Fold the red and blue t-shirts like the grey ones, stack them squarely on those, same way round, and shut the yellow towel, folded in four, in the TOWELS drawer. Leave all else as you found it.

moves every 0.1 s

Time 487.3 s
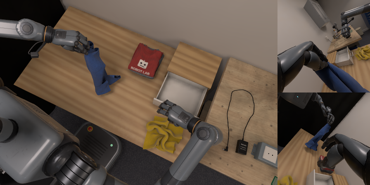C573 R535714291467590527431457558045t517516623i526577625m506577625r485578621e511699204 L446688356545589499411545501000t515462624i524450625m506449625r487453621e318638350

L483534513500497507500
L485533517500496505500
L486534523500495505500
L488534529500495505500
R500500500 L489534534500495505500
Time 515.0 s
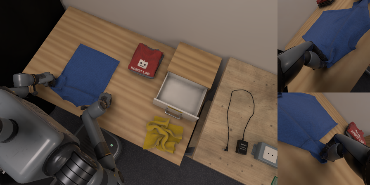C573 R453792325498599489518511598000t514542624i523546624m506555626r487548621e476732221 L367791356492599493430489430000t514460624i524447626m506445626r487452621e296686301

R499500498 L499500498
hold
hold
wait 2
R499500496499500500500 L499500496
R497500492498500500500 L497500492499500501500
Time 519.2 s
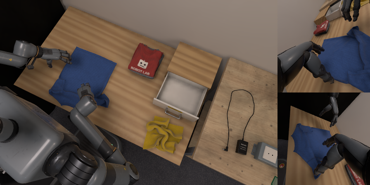C573 R433758324499600502457498590092t516492623i528598626m506602625r482602621e491727228 L391759378502600500404502472096t517511622i529396624m506395625r482395621e309650343

R491497502500495500500 L511496509500504499500
R492496502500495501500 L511496510501504500500
R492496503501495501500 L511497509501504500500
R490496503501494500500 L512496510500505499500
R486496503500492500500 L516495513500507500500
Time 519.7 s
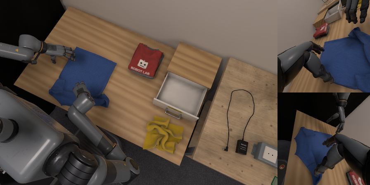C573 R427756325499600503448497585092t516492623i528598626m506602625r482602621e492727233 L397757383503600501402503480096t517511622i529396624m506395625r482395621e313650349

R483495504500489501500 L521494515500509500500
R480494505500488501500 L523494517500511500500e507519512
R476494505500487500500 L526493518500512500500e510523514
R472494504500486500500 L527493519500512500500
R472494503500486500500 L527492519500512499500
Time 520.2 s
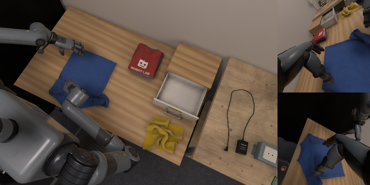C573 R417754327498600502431497573092t516492623i528598626m506602625r482602621e491727246 L408754391503600500400503498096t517511622i529396624m506395625r482395621e318660356

R474495503500487501500 L525494517500510499500
R475496502500489501500 L524496516500509500500
R476497502500490500500 L522497514500509500500
R478497502500490500500 L520497513500508500500
R478498501500491501500 L518498512501507500500
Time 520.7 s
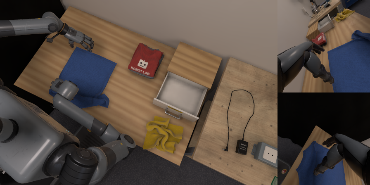C573 R402751329498600501416498554092t516492623i528598626m506602625r482602621e487727259 L422751401503600499402504518096t517511622i529396624m506395625r482395621e328671364

R479499501500492501500 L518498511501507500500
R484499501501493500500 L514499509500506500500
R492499500
hold
L500499499
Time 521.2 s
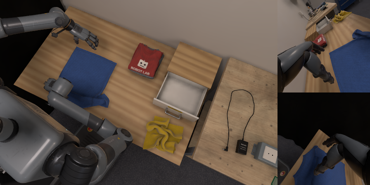C573 R395751329498600502411497545092t516492623i528598626m506602625r482602621e484726264 L428751405503600499404503526096t517511622i529396624m506395625r482395621e334676367

hold
R500502500 L500501500
R501506501e500506500 L500506500e500504500
R501513500e500514500 L500513500e500512500
R500519500e500519500 L500519500e500519500
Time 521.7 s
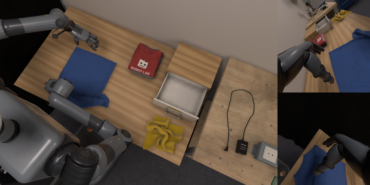C573 R395754329498600502411497546092t516492623i528598626m506602625r482602621e485729264 L428754405503600499403503526096t517511622i529396624m506395625r482395621e334678367

R500524500e500520499 L500524500e501522500
R500524500e500520499 L500524500e501522500
R500523500e500520499 L500523500e500521500
R500519500e500520500 L500519500e500519500
R500518500e500520501 L500518500e500519500
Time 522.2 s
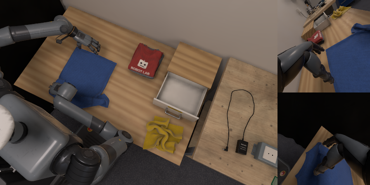C573 R395767329498600502411497546092t516492623i528598626m506602625r482602621e485740263 L428766405503600499403503526096t517511622i529396624m506395625r482395621e335690367

R500520500e500520500 L500520500e500521500
R500520500e500520500 L500520500e500520500
R500520499e500520500 L500520499e500520500
R500519500e500520500 L500519499e500520500
R500519500e500520500 L500519500e500520500
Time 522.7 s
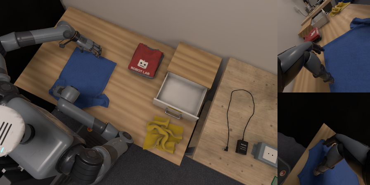C573 R395778329498600502411497546092t516492623i528598626m506602625r482602621e485751263 L428777405503600499403503526096t517511622i529396624m506395625r482395621e335701367

R500518500e500520501 L500518500e500519500
R500513500e500520502 L500514500e499517500
R500506500e500512502 L500507500
hold
hold
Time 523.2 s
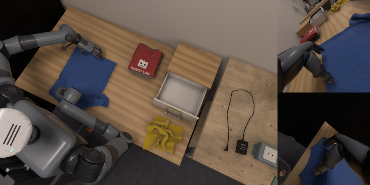C573 R395783329498600502411497546092t516492623i528598626m506602625r482602621e485759264 L428783405503600499403504526096t517511622i529396624m506395625r482395621e334708367

hold
hold
R501507500499500500500 L500507500
R501514500 L501513501
R500519500499500499500 L501518501500500501500
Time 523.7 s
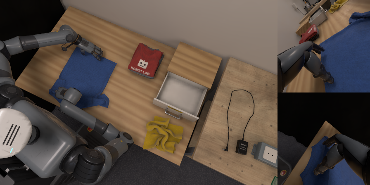C573 R395786329498600501411497546092t516492623i528598626m506602625r482602621e485759263 L428786405503600499403503526096t517511622i529396624m506395625r482395621e335709367

R500521500 L501521501
R500520500 L501520501501500501500
R501516500 L501515501
R500509500500500500500 L502508503
R500503500 L503502506
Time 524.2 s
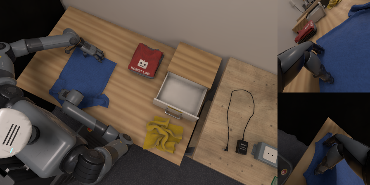C573 R395795329499600500411499546092t516492623i528598626m506602625r482602621e484760262 L429794406502600500403502526096t517511622i529396624m506395625r482395621e338714367

Ri500505499 L504501509
L505501510m500501500
Ri501505498 L505501512
Rt501499500i500502499m500501499 L506501512t499500500
Ri500499500 L506501512
